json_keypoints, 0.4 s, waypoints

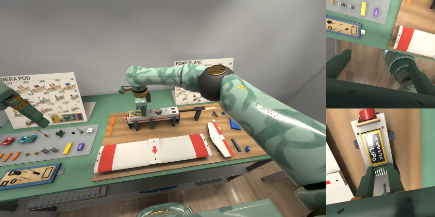R 553 39 131, 0 1 -100, 100 0 0, 25. L 365 342 330, 0 0 -100, 0 -100 0, 110. Base. Head -8 46. Camera 150 -11 564, 69 -10 -72, -14 -99 0
{"right": {"points": [552.7, 37.6, 251.1, 530.1, 38.9, 131.2, 574.9, 38.8, 131.1]}, "left": {"points": [364.9, 342.3, 449.7, 365.3, 276.9, 329.9, 364.8, 406.8, 329.4]}, "base": [0.0, 0.0, 0.000], "head": [-0.138, 0.805]}

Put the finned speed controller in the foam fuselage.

{"right": {"points": [552.3, 37.8, 248.4, 542.2, 39.2, 128.5, 562.2, 39.1, 128.4]}, "left": {"points": [365.0, 342.1, 449.7, 365.4, 276.6, 329.9, 364.9, 406.6, 329.5]}, "base": [0.0, -0.2, 0.000]}
